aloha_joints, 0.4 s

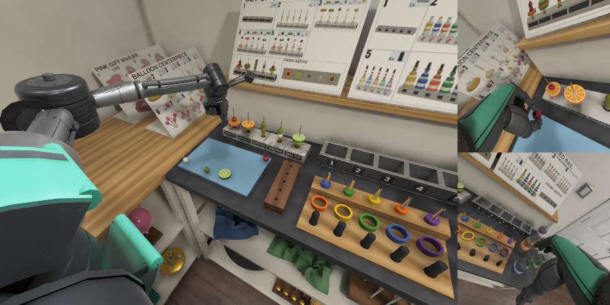R joints 71 56 -41 132 61 -103 58, 442 -176 281, 0 0 -100, 100 0 0, 96, tips 15 -12 123, 21 106 124, 4 106 125, -13 107 122, -28 104 102. L joints 101 72 -102 88 55 -69 85, 566 506 125, 6 -4 -100, -53 -85 0, 7, tips 15 -31 124, 16 -62 126, 6 -44 68, -10 -41 61, -21 -40 55. Torso joints 236. Base. Head 41 35. Camera 125 58 515, 53 53 -66, 65 -76 -9
[1.756, 1.260, -1.786, 1.530, 0.954, -1.202, 1.475, 0.07, 0.015, -0.031, 0.124, 0.016, -0.062, 0.126, 0.006, -0.044, 0.068, -0.010, -0.041, 0.061, -0.021, -0.040, 0.055, 1.247, 0.978, -0.720, 2.305, 1.066, -1.797, 1.018, 1.00, 0.015, -0.012, 0.123, 0.021, 0.106, 0.124, 0.004, 0.106, 0.125, -0.013, 0.107, 0.122, -0.028, 0.104, 0.102, 0.236, 0.000, 0.000, 0.000, 0.713, 0.617]

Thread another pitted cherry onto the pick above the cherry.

[1.755, 1.045, -1.721, 1.150, 1.047, -1.169, 1.282, 0.00, 0.016, -0.036, 0.123, 0.016, -0.056, 0.124, 0.006, -0.044, 0.069, -0.010, -0.041, 0.061, -0.021, -0.040, 0.055, 1.247, 0.978, -0.720, 2.306, 1.067, -1.797, 1.019, 1.00, 0.015, -0.012, 0.123, 0.021, 0.106, 0.124, 0.004, 0.106, 0.125, -0.013, 0.107, 0.122, -0.028, 0.104, 0.102, 0.236, 0.000, 0.000, 0.000, 0.712, 0.617]
